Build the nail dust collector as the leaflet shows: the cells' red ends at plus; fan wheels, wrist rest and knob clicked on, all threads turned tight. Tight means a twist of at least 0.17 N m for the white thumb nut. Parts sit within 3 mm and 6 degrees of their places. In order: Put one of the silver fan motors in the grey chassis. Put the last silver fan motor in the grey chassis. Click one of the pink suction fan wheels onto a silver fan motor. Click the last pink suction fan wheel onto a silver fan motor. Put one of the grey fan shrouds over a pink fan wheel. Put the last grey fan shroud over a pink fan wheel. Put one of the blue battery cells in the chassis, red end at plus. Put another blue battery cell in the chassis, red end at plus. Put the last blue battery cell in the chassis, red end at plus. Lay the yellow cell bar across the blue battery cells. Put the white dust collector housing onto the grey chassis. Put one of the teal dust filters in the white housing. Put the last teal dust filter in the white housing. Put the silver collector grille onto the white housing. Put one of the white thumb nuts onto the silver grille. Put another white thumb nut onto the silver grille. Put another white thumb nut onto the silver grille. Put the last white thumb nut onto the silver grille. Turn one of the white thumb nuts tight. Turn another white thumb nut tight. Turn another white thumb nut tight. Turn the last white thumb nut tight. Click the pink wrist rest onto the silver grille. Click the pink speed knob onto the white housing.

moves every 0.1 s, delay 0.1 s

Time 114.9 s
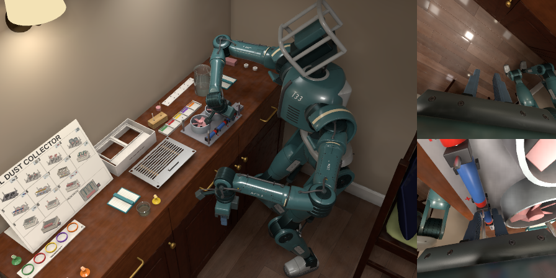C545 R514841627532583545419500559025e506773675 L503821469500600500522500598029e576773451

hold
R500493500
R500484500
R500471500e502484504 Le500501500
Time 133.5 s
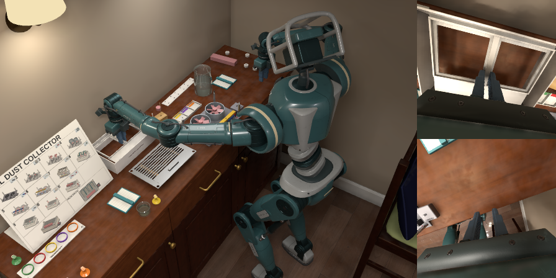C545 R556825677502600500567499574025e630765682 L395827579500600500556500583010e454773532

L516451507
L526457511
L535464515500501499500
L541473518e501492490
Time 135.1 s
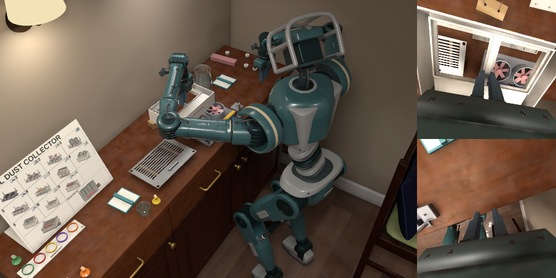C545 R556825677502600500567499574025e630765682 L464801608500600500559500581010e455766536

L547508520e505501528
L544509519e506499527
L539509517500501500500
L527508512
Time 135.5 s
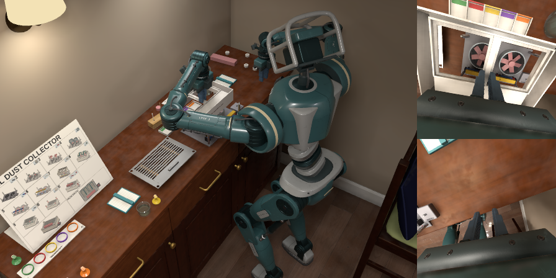C545 R556825677502600500567499574025e630765682 L487806618500600500559500580010e458767551

L515506506
L505504502501500499500
L501501500
L500499500
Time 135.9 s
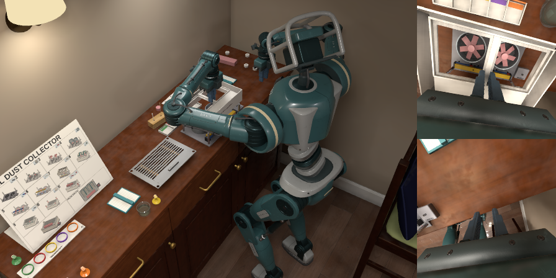C545 R556825677502600500567499574025e630765682 L493808620500600501560499580010e459768554

hold
hold
L499501500
L499504500500501501500
L499508500
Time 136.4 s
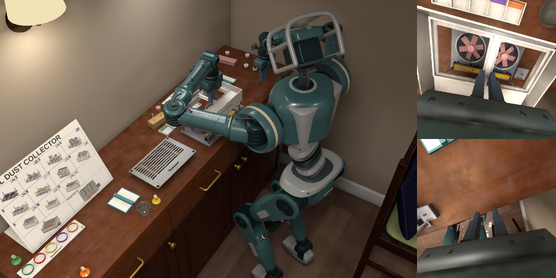C545 R556825677502600500567499574025e630765682 L493809620501600501560499580010e459768554

L500510500
L500512500
L500514500
L500517500
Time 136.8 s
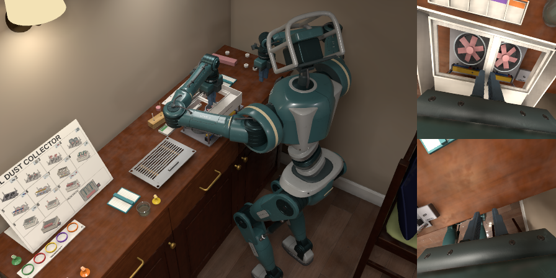C545 R556825677502600500567499574025e630765682 L493813620500600501561499579010e459770553

L500519500
L500520500
L500521500
L500518500
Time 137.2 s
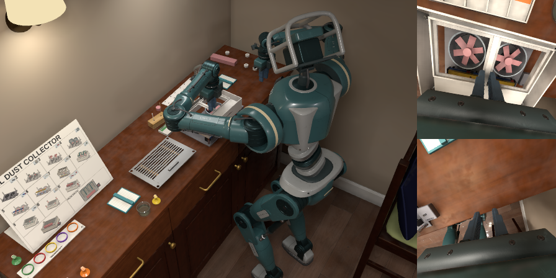C545 R556825677502600500567499574025e630765682 L493822620500600501561499580010e458775553

L500516500
L500512500
L500508500
L500505500
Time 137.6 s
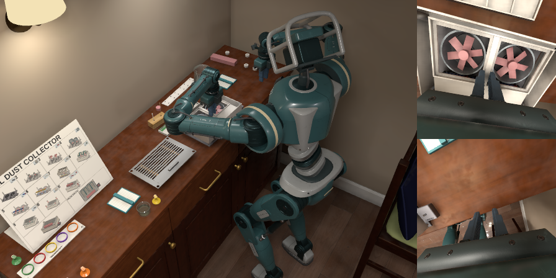C545 R556825677502600500567499574025e630765682 L493829620500600501561499579010e459779552

L500503500
L500502500
hold
hold
L500501500500500500510
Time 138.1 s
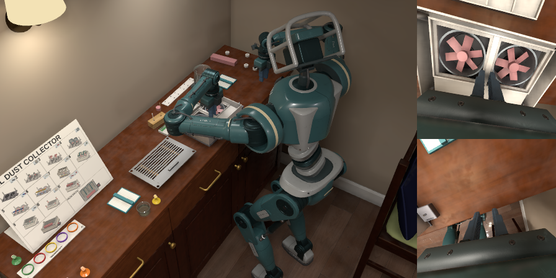C545 R556825677502600500567499574025e630765682 L493831620500600501561499580010e459779552

hold
hold
L500501499
hold
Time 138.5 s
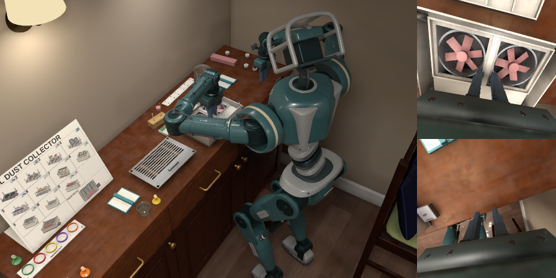C545 R556825677502600500567499574025e630765682 L493831620500600501561499580019e459779552

hold
L500495500
L499489499500500500509e499491500
L496483495
L491482488500499500500
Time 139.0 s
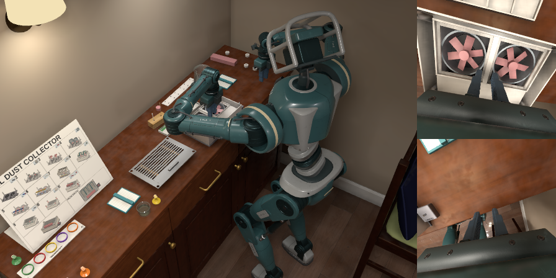C545 R556825677502600500567499574025e630765682 L492827619500600501561499580029e458777551

L482486477
L473493467499499500500
L469498461500499500500
L467500459500499500500
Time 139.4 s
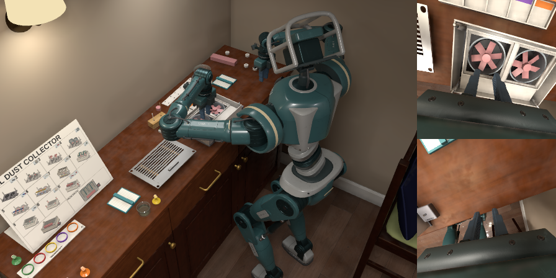C545 R556825677502600500567499574025e630765682 L483823609500600501559500580028e455775541

L467502458500498500500
L468504459
L467505459499499500500
L467505459499499500500e509496454
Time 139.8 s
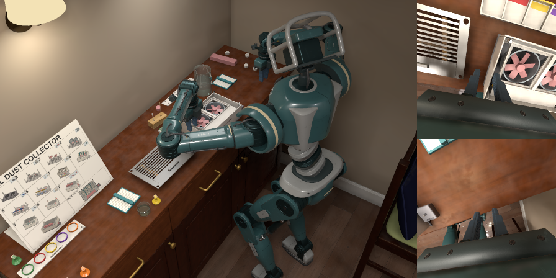C545 R556825677502600500567499574025e631765682 L468824591500600501558499582028e455775518

L468506459e512495456
L467506459500498500500e514496458
L467507459e515496463
L467507459499498500500
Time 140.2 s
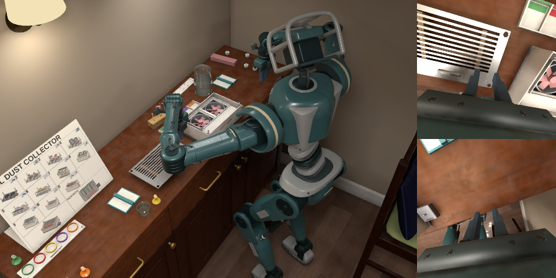C545 R556825677502600500567499574025e630765682 L452827571500600501556499583028e462773495

L467507459
L468508460500499500500
L468507459500499500500
L468507460500498501500
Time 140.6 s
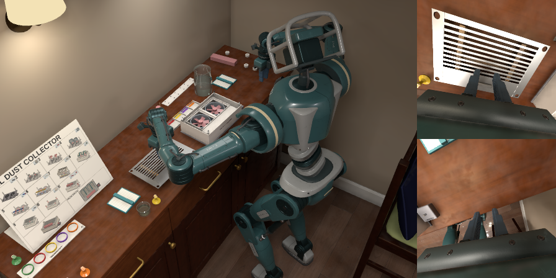C545 R556825677502600500567499574025e630765682 L437830553500600501554499584028e468772483

L467507459
L467507459500499500500
L467508459500499500500
L467508460499498500500
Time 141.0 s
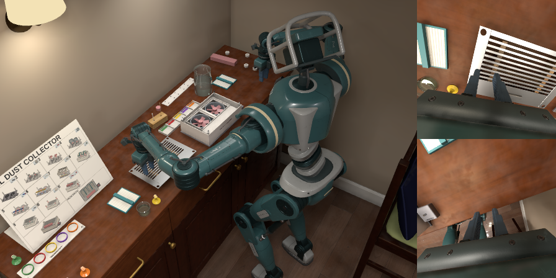C545 R556825677502600500567499574025e630765682 L425833537500600501553499585028e472770479

L468507459499498500500
L468507460
L470507462500499501500
L474506467
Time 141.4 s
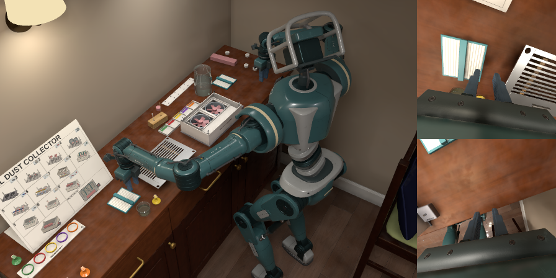C545 R556825677502600500567499574025e630765682 L411836519500600500551500586028e473770477

L481504477499499501500
L488502487
L494501494
hold
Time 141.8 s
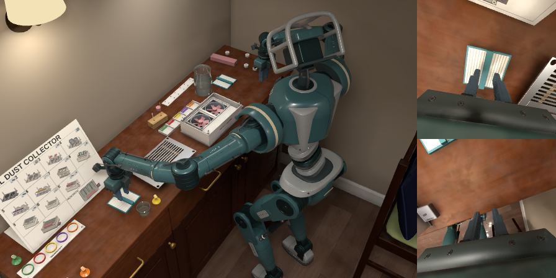C545 R556825677502600500567499574025e630765682 L403838510500600500550500586028e471771479

hold
hold
L500504500
L500508500
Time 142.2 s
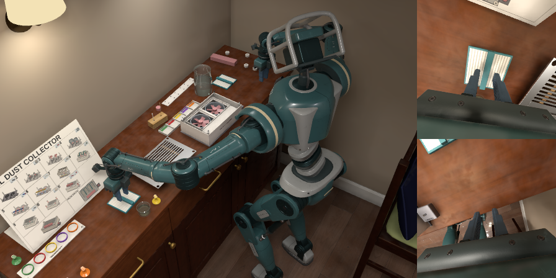C545 R556825677502600500567499574025e630765682 L403838510500600500550501586028e471771479

L500510500
L500510500
L500507500
hold
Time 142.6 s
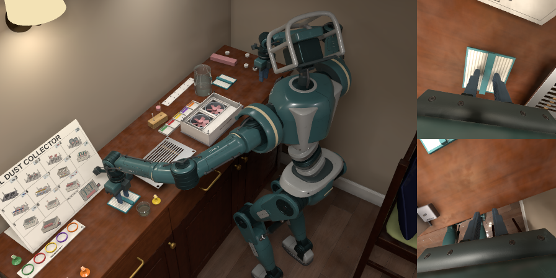C545 R556825677502600500567499574025e630765682 L403842510500600499550501586028e471772480

hold
L500500501500499500472
hold
L500500500
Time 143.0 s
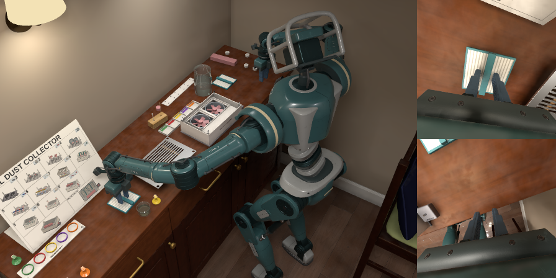C545 R556825677502600500567499574025e630765682 L403843510500600499549501587017e471772480

hold
hold
hold
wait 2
L500493500
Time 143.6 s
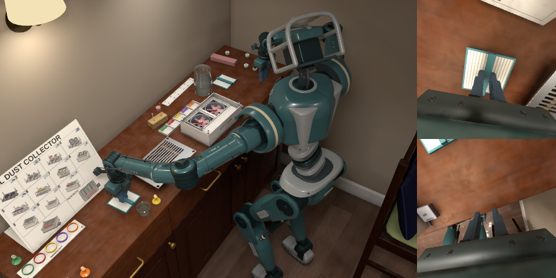C545 R556825677502600500567499574025e630765682 L403843510500600499549501587013e471772480

L500486501
L502479504
L506475508500501500500
L515475520
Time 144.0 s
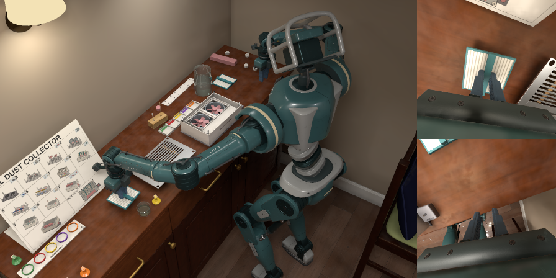C545 R556825677502600500567499574025e630765682 L404836512499600499550501587013e471771479

L523478532500501500500
L528482539500502500500
L530485542
L531488543501501499500
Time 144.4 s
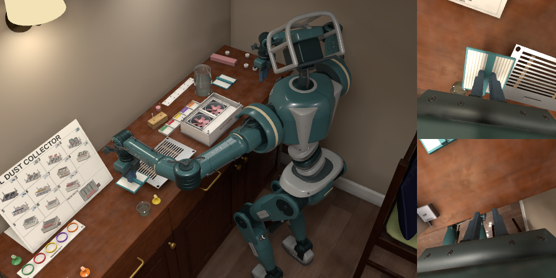C545 R556825677502600500567499574025e630765682 L414827525499600499551501586013e473770477

L532490544501502499500
L532490545500502499500
L531491544500502499500
Re500500499 L531491544e487501518
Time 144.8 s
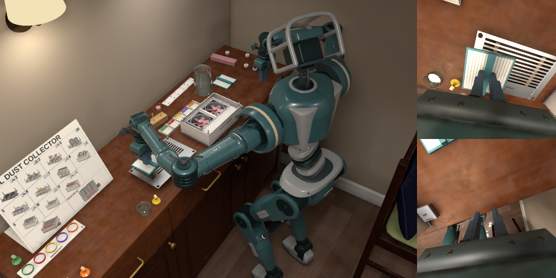C545 R556825677502600500567499574025e630765682 L428822544499600500553501585013e470770480

L532492544500501500500e485500521
L532492544500502500500e484501525
L532493544e483502529
L531493544501502499500e484501532
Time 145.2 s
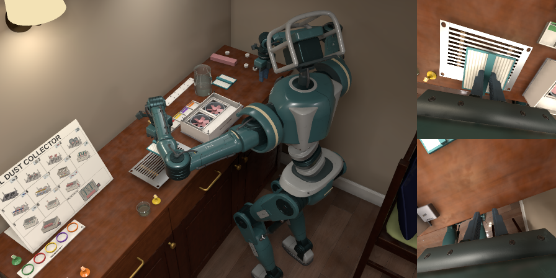C545 R556825677502600500567499574025e630765682 L442818563499600500555501583013e464771490

L532493544e485501535
L532494544500502500500e485499540
L531495544e487499543
L531496544500502500500
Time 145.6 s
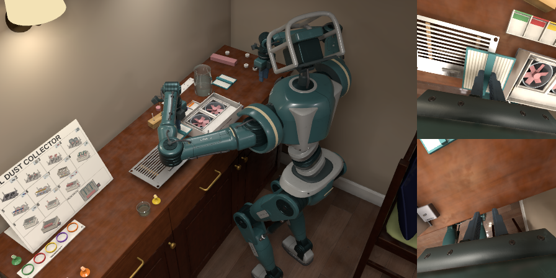C545 R556825677502600500567499574025e630765682 L456816583499600500557501582013e457771505

L532496544
L532497544501501499500
L531499543501502499500
L528504539
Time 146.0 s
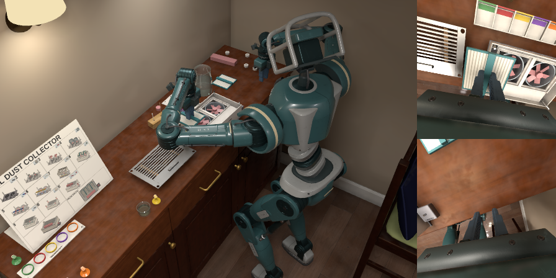C545 R556825677502600500567499574025e630765682 L470814602500600500559500581013e454771526

L523508532500501500500
L514516520
L506523509
L502522502
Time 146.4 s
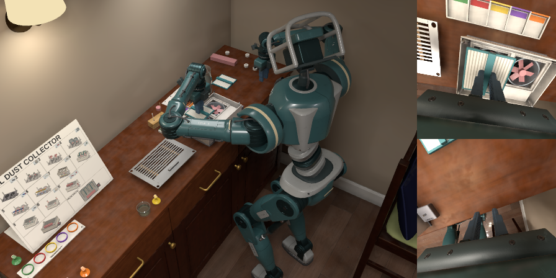C545 R556825677502600500567499574025e630766682 L479819613500600500560500580013e455773542

L500517500
L500509500
hold
L500500500
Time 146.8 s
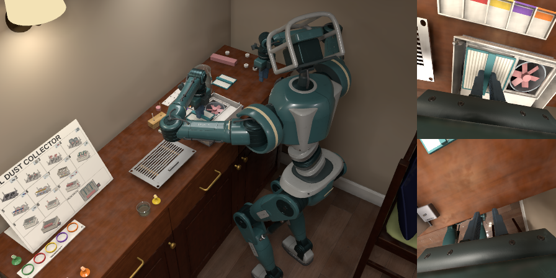C545 R556825677502600500567499574025e630766682 L479825614500600500560500580013e456777542

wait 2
L500503500500500501500
L500505500499500501500e500497501
L500506500
L500505500
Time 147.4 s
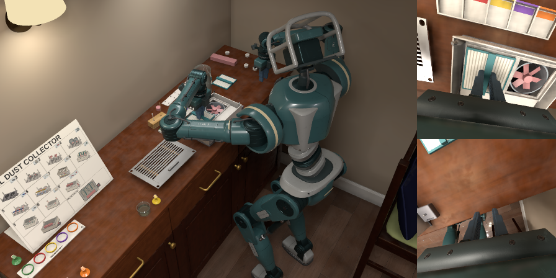C545 R556825677502600500567499574025e630765682 L479827614500600499560501580013e456776542

L500506500
L500505500
L500504500
hold
